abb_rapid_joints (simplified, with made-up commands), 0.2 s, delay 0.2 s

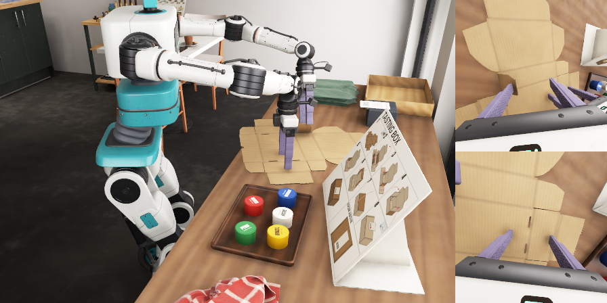R joints 85 26 -106 85 86 -75 62, 492 -136 18, 0 -5 -100, -2 -100 5, 99. L joints 85 13 -99 50 114 -66 30, 597 21 82, -1 -41 -91, -2 -91 41, 100. Torso joints 356. Base. Camera 225 -1335 685, 5 88 -47, 100 -7 -1
T_ROB_R: MoveAbsJ [85.1,25.9,-105.9,85.1,85.6,-74.6,61.8], v10, fine, tool0;
T_ROB_R: g_MoveTo 98.9;
T_ROB_L: MoveAbsJ [85.2,12.9,-98.8,50.4,113.9,-66.2,29.9], v10, fine, tool0;
T_ROB_L: g_MoveTo 100.0;
Set_torso [355.6];
Set_base [0.0,0.0,0.0];

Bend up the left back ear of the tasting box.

T_ROB_R: MoveAbsJ [84.3,24.1,-107.0,83.4,84.7,-74.9,62.5], v40, fine, tool0;
T_ROB_R: g_MoveTo 100.0;
T_ROB_L: MoveAbsJ [89.6,22.5,-106.4,68.7,108.8,-63.5,39.4], v400, fine, tool0;
Set_base [0.0,0.1,0.0];
